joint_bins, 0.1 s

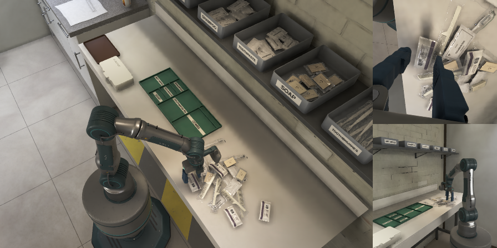R joints 38 -1 120 2 58 60, 349 -234 57, 7 -1 -100, 99 -16 7, 52. Torso joints 18. Base. Camera -77 -768 1422, 33 48 -81, 83 -56 0

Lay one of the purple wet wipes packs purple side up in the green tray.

128 130 132 128 122 130 147 128 128 128 128
